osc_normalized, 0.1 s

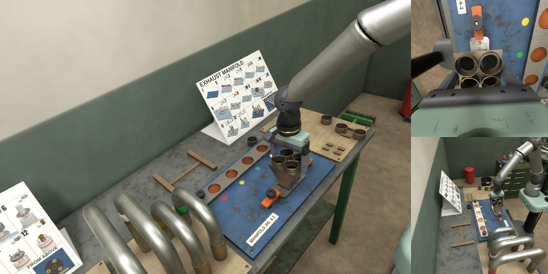R 466 130 94, -7 4 -100, 100 2 -7, 94. Base. Camera 133 662 675, 67 -47 -58, -66 -74 -16

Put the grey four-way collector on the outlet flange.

[-0.001, 0.003, 0.002, 0.000, 0.000, 0.000, -0.52, 0.000, 0.000, 0.000]
